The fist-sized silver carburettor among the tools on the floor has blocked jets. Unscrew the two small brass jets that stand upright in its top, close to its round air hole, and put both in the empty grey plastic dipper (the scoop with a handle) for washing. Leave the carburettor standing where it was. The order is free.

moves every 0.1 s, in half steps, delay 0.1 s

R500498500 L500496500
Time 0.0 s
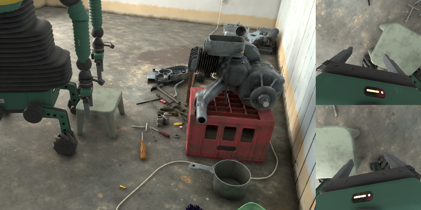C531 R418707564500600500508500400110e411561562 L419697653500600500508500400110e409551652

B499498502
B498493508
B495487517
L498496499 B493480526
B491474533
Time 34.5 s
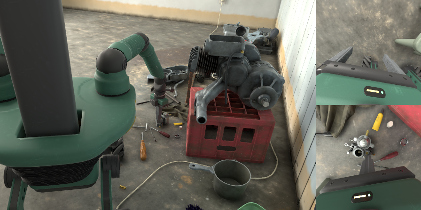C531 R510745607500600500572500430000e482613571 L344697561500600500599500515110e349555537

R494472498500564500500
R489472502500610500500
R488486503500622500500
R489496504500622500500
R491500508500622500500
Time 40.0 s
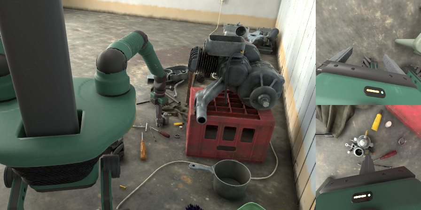C531 R509742607500600500555500416000e480611571 L344697561500600500599500515110e350555537

R489496504500622500500
R490498507500622500500
R493512510501622498500
R496528509501606498500
R499522502500522500500e492534497
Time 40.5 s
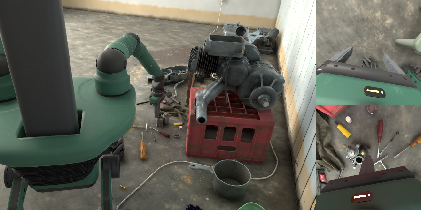C531 R507743609500600500449500414000e472614573 L344697561500600500599500515110e350555537

R503506492500432500500
R506504489502386501500
R508504489500376500500
R510504493500376500500
R512504494500376500500
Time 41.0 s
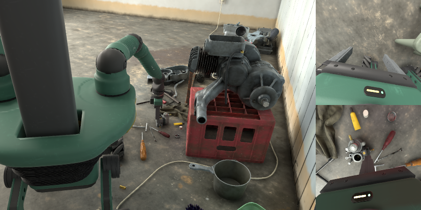C531 R508745608500600500514500401000e475615572 L344697561500600500599500515110e349555537

R512504497500376500500
R511504498500384500500
R508504499498424499500
hold
R501504498500492500500
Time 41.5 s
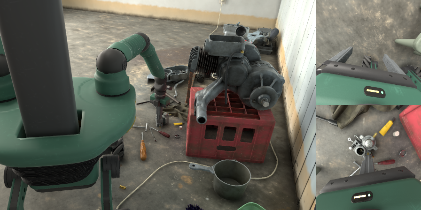C531 R510745607500600500585500448000e483613571 L344697561500600500599500515110e349555537

hold
hold
R497486498498548499500
R492472497498598499500
R487472500500620500500
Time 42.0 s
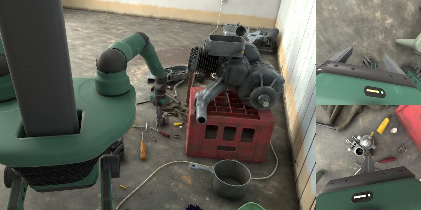C531 R510743607500600500571500430000e482612571 L344697561500600500599500515110e349555537

R488486503500622500500
R488496506500622500500
R488500509500622500500e459522504
R493512510501622498500
R496528509501604498500
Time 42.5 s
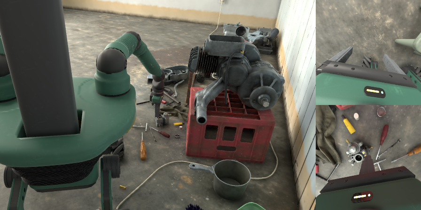C531 R507742608500600500468500405000e472612573 L344697561500600500599500515110e350555537

R499522502500522500500
R503506492500432500500
R506504489500386500500
R508504489500376500500
R510504493500376500500
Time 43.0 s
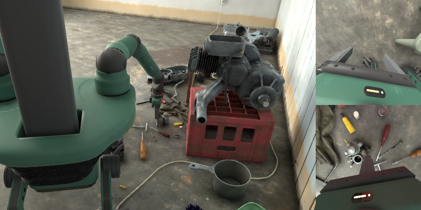C531 R507745608501600500492500400000e473616572 L344697561500600500599500515110e349555537

R512504494499376502500e533496492
R512504497499376502500e533502492
R511500498500390500500e529500494
R503486500500474500500
R494472498500564500500
